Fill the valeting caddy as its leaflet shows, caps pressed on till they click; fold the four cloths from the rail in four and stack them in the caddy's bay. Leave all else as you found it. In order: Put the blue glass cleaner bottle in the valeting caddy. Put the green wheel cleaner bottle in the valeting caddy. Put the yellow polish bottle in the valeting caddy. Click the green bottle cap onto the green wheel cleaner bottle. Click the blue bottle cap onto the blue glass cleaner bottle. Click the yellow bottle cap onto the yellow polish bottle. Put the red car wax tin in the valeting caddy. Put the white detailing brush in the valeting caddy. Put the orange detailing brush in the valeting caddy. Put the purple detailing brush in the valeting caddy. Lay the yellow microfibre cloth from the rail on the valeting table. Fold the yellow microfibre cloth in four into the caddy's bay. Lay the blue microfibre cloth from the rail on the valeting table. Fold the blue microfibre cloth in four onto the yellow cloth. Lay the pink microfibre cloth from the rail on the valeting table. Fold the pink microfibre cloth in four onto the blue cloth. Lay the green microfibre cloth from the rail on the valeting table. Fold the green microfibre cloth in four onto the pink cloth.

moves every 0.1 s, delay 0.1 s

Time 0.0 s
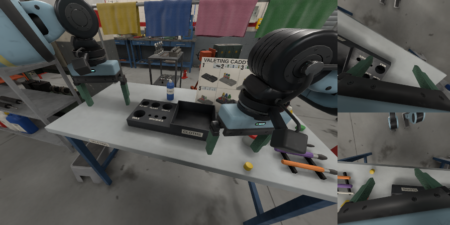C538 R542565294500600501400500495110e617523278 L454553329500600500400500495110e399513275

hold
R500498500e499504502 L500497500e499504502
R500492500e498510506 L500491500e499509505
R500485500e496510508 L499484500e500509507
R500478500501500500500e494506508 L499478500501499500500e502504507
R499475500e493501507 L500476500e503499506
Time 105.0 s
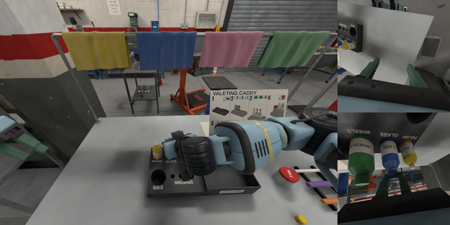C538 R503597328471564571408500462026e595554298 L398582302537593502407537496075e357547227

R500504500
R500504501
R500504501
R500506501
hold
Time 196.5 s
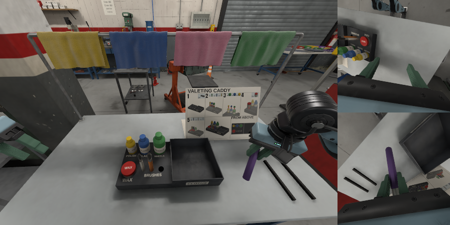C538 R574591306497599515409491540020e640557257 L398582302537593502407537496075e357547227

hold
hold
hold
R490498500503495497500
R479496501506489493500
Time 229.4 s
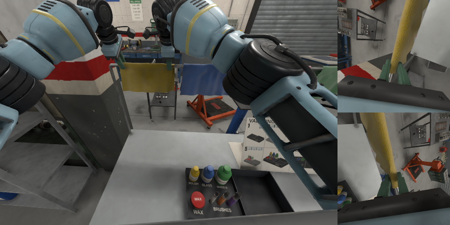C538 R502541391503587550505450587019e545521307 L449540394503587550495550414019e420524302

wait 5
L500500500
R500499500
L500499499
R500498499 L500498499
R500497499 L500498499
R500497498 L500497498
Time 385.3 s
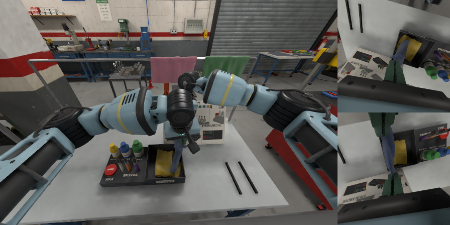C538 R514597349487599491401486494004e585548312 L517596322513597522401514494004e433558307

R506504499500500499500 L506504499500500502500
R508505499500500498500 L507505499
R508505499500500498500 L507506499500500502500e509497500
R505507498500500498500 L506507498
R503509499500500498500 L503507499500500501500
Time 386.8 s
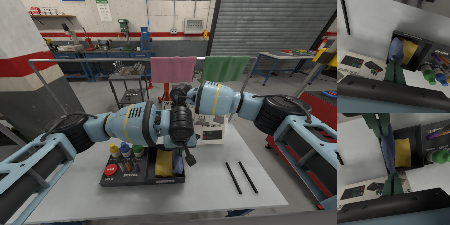C538 R510611348494599491400494494004e580552313 L513610320505598521400506494004e433563307

R487511499500500498500 L487512500
R487511500500500498500 L487511499500500502500
R487512499 L487511499
R487511499501500498500 L487511499500500502500
R488511500501500498500 L487511499500500502500
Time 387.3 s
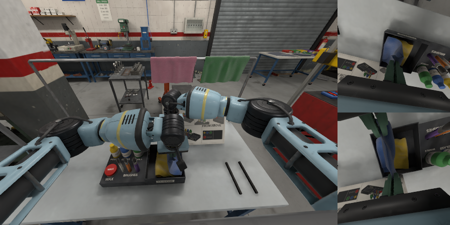C538 R503617347497600491400497495004e571555314 L506617320502598521400503494004e428566306

R487511499 L487511499500500502500
R487512499500500499500 L487512499500500502500
R487512499500500498500 L487512499500500502500e490501498
R487511500 L487512499
R487511499 L487511499
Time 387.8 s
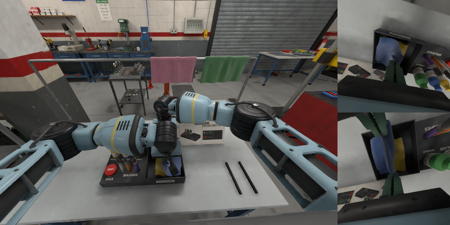C538 R496623347501600491400500494004e563558314 L499623319499598521400500494004e422568304

R487512499 L487511499
R487512499 L487511499
R487511500 L487512499
R487511499 L487512499
R488510499 L488511499
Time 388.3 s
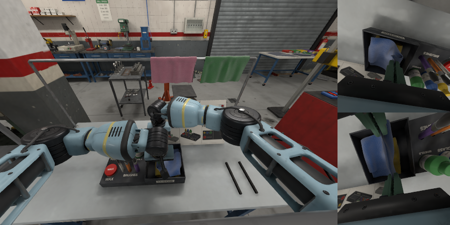C538 R489629347501600491400500494004e555562313 L492629319499598521400500494004e416571302

R490509500501500500500 L490508499
R493506500 L493506500
R496504499 L496504500
L498502500
R500501500
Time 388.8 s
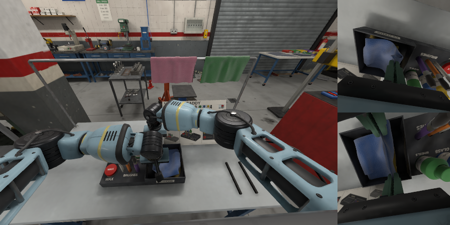C538 R485633346500600492400500494004e550564312 L488633319499598521400500494004e411573300

hold
hold
hold
hold
hold
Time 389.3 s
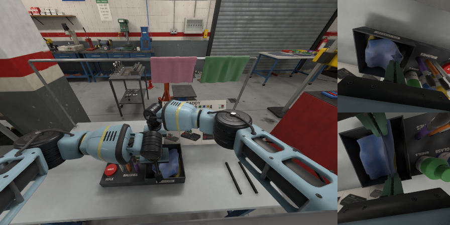C538 R485633346500600492400500494004e549564312 L488633319499598521400500494004e411573300

hold
hold
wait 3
R501501500 L501501500
R503503500 L503503500
R506506500 L505506500
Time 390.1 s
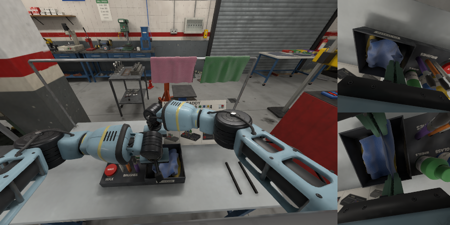C538 R485633346500600492400500494004e550564312 L488633319499598521400500494004e411573300

R509508501 L507508500
R511510501 L509510500
R512511501 L511512501
R512512501 L511512501
R512512502 L511511500
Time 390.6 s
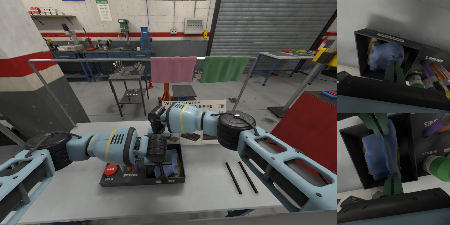C538 R490638347500600492400500495004e554566312 L492637319499598521400500494004e416576300

R512511501 L510511500
R512510501 L510511501e511503502
R512510501 L510511500
R512511501 L510510501
R511510501 L510510500
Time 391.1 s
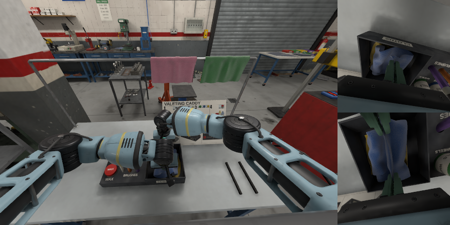C538 R496644347500600492400500495004e559569312 L498643319499598521400500494004e422579301

R512510501 L510510500
R511510500 L509510500
R510509501 L508509501
R509509501 L507509500
R507509501 L507509500
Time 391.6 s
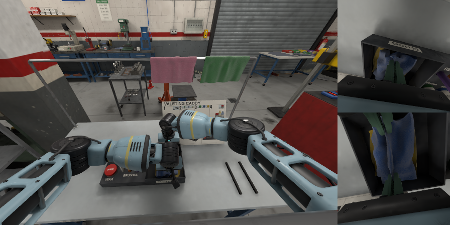C538 R502649348500600492400500495004e563572311 L503649320499598521400500494004e427582301

R506510500 L505510500
R506509501 L505509500
R505509501 L504509500
R504508501 L503509500
R504508501 L503508500
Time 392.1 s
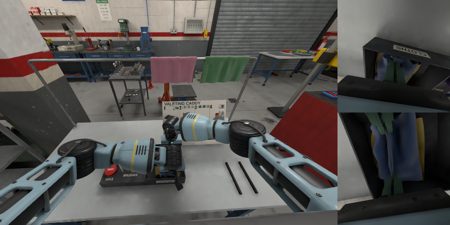C538 R505654348500600492400500495004e565574311 L506654320499598521400500494004e430585300

R504507501 L503507500
R503505500 L502505500
R502503500 L501503500
hold
L500501500
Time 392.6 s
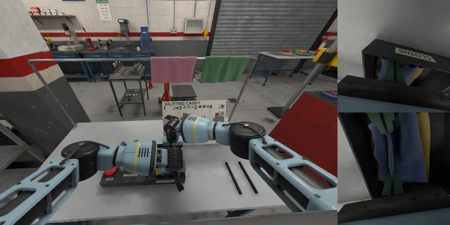C538 R507657348500600492400500495004e565576310 L507657320499598521400500494004e432587299

hold
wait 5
R500501501500500500510 L500500500500500500510
R501501501500500500504 L500500500500500500504
R501501500500500500510 L501500500500500500509
R501500500
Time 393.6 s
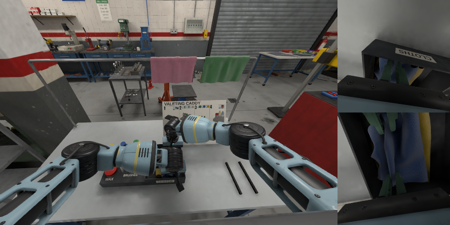C538 R507657349500600492400500495010e565576310 L507657320499598521400500494011e432587299

R501500500500500500520 L502500500500500500511
R502500500 L502500500
R502500500500500500505 L502499500499500500505
R501496500 L501496501
R499492501 L500492501
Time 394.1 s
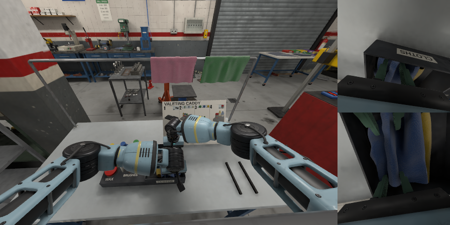C538 R508657348500600492400500495032e566576310 L508657320499598521400500494032e433587299

R498488501 L499488500e498491504
R498486500499500500504 L499485499501500500504
R497484501 L497484499
R494485501500500500497 L495485499500500500497
R489487501 L492487500
